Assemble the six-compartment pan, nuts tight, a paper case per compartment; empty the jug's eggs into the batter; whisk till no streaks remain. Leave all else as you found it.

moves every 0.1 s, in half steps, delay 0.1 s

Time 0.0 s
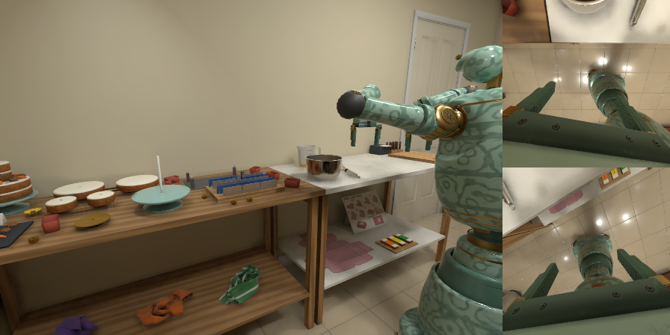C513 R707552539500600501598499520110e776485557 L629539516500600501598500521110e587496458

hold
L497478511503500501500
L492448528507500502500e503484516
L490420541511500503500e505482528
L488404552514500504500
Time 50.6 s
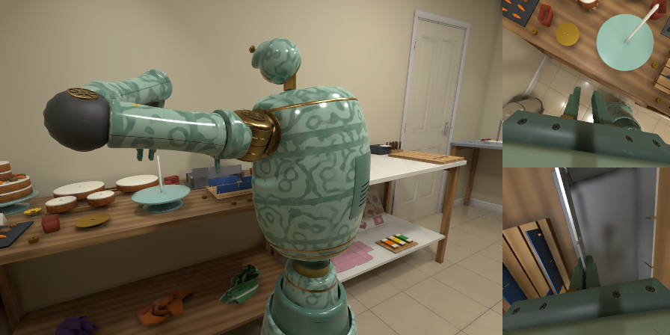C513 R454578557499600500458500591003e526523553 L419531424467591523575510566021e435502341

hold
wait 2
R504502501
hold
hold
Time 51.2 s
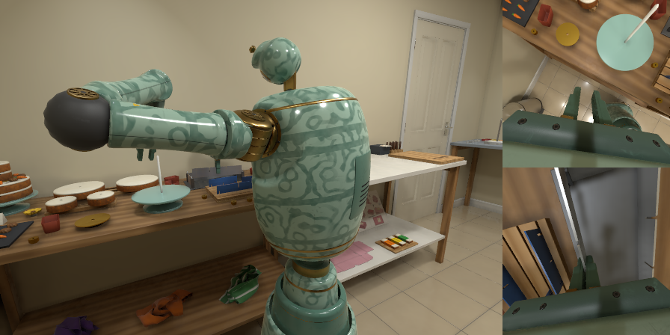C513 R454579557499600500458500591003e527523553 L419531424467591523575510566021e435502341

hold
R503504501
hold
R501504504501500497500
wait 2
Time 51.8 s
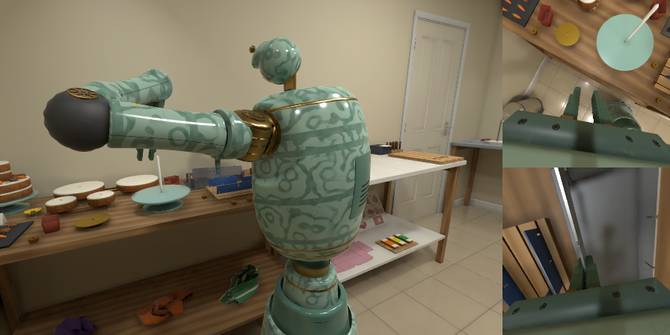C513 R454579557499600499459500591003e527523553 L419531424467591523575510566021e435502341

R503502501
R502504499
hold
R500506500
hold
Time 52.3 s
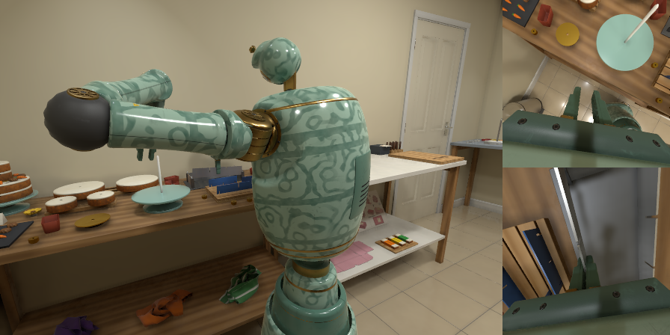C513 R454579557499600500459500591003e527523553 L419531424467591523575510566021e435502341

hold
hold
R503504497503496495500
hold
R504502499501496497500
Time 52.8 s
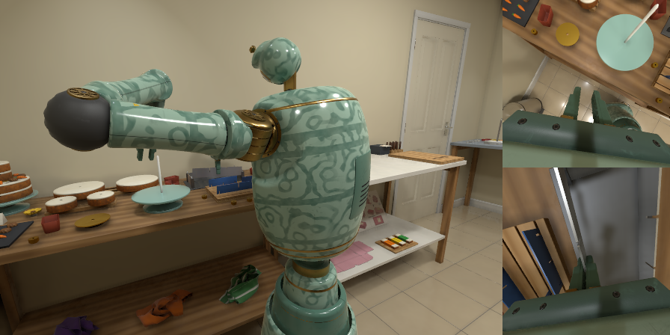C513 R455580557500600500458500591003e526524553 L419531424467591523575510566021e435502341

hold
R501498502500500500500
R499498503500502500500
R499498504
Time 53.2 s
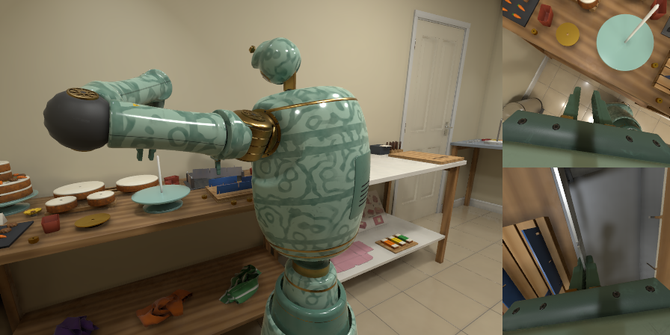C513 R455580556501600500458501591003e526524553 L419531424467591523575510566021e435502341

R498498507501504502500
hold
hold
R499500504503500501500
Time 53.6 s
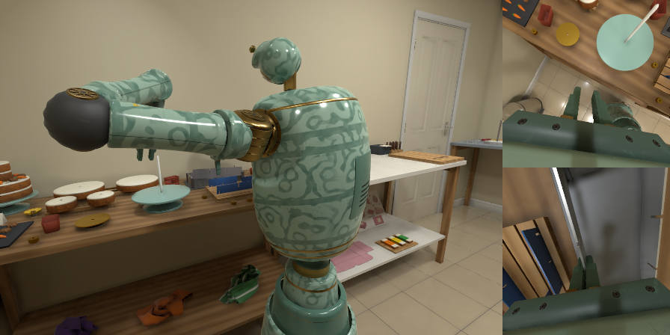C513 R455580557501600499458501591003e526524552 L419531424467591523575510566021e435502341

R501500502
R501502502
R498504501
R498502501500500500500
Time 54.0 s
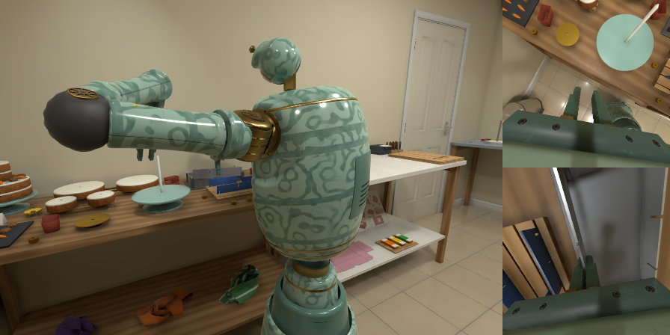C513 R455581557501600500458500591003e526524552 L419531424467591523575510566021e435502341

hold
hold
R499518503
R499538503
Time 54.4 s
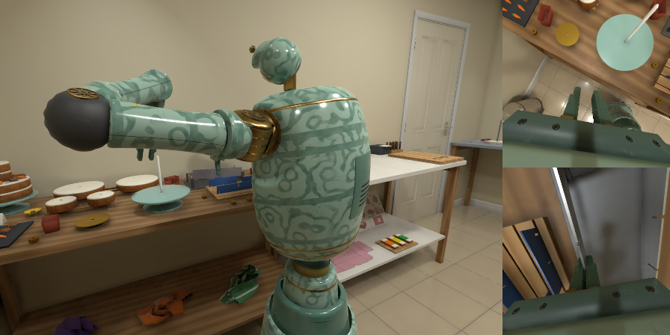C513 R455582556501600500458500591003e526525552 L419531424467591523575510566021e435502341

R499542503
R499538503
R499528503
R499520503
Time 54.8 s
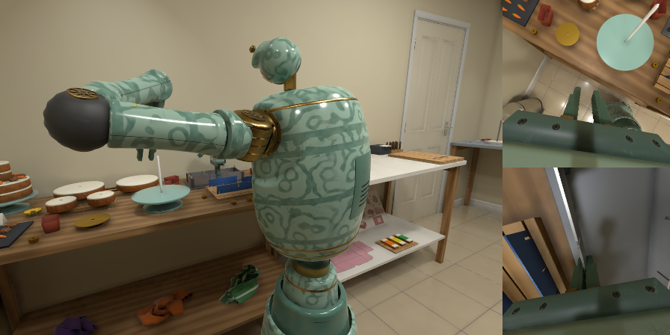C513 R455589556503600501458500591003e525528551 L419531424467591523575510566021e435502341

R501514502
hold
R501506504
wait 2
R501502502
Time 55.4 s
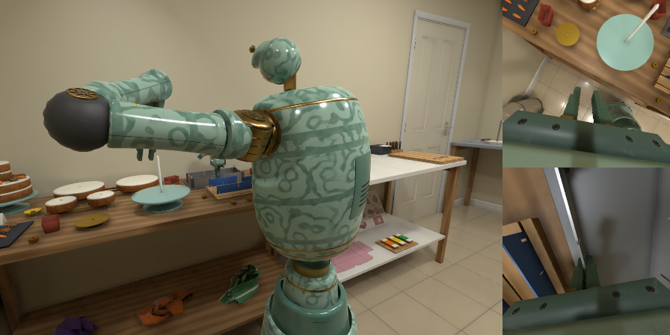C513 R454589556502600501458500591003e525529551 L419531424467591523575510566021e435502341

R500500500499500503519
hold
hold
hold
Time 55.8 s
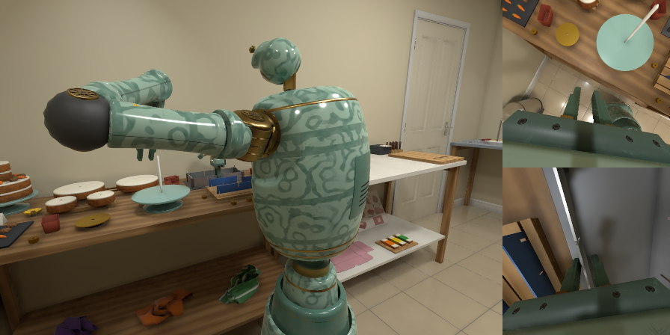C513 R454590556502600501458500591022e525529551 L419531424467591523575510566021e435502341

R499492498
R499460498
R504428494
R529424472
